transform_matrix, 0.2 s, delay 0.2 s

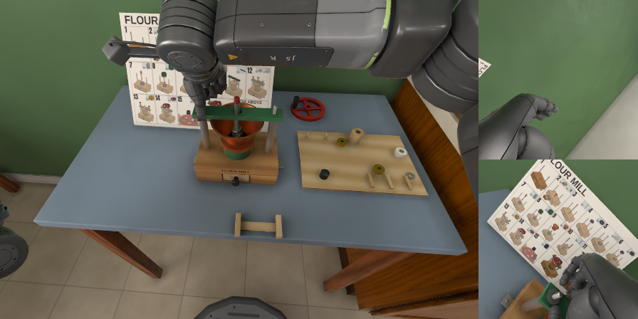R 508 110 980, -2 -2 -100, 99 13 -2, 18, tips 17 24 106, 17 70 108, 6 44 74, -10 40 66, -21 39 60. L 309 442 1122, 0 0 100, -97 -26 0, 96, tips 15 11 123, 21 -104 125, 4 -105 125, -12 -105 122, -28 -103 103. Base. Head 4 45. Camera 132 8 1292, 62 4 -79, 6 -100 -1
right matrix: -0.134 0.991 -0.016 0.508 0.991 0.134 -0.018 0.110 -0.015 -0.018 -1.000 0.980; gripper: 0.018; thumb: 0.017 0.024 0.106; index: 0.017 0.070 0.108; middle: 0.006 0.044 0.074; ring: -0.010 0.040 0.066; little: -0.021 0.039 0.060
left matrix: -0.260 -0.965 0.001 0.309 0.965 -0.260 0.002 0.442 -0.001 0.001 1.000 1.122; gripper: 0.096; thumb: 0.015 0.011 0.123; index: 0.021 -0.104 0.125; middle: 0.004 -0.105 0.125; ring: -0.012 -0.105 0.122; little: -0.028 -0.103 0.103
base: 0.000 0.000 0.000
head: 0.062 0.785

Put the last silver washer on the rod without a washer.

right matrix: 0.005 1.000 -0.019 0.506 1.000 -0.005 -0.016 0.075 -0.016 -0.019 -1.000 1.020; thumb: 0.017 0.024 0.107; middle: 0.006 0.043 0.073
left matrix: -0.260 -0.965 0.000 0.309 0.965 -0.260 0.002 0.442 -0.002 0.000 1.000 1.122; thumb: 0.015 0.011 0.124; index: 0.021 -0.104 0.124; little: -0.028 -0.103 0.104
